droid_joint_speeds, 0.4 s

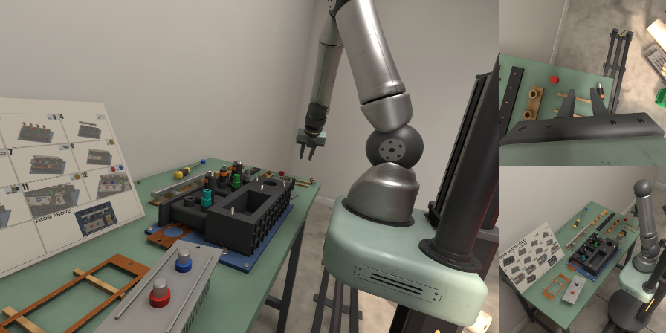R joints 9 24 -49 131 50 12 -27, 294 -385 113, 13 -41 -90, -95 -30 0, 27. Torso joints 545. Base. Camera 135 655 311, 35 -90 -26, -91 -39 12

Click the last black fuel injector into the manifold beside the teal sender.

[0.98, -0.12, 0.96, 0.14, 0.29, -0.40, -0.52, 0.75, 0.000, 0.000, 0.000, 0.000]
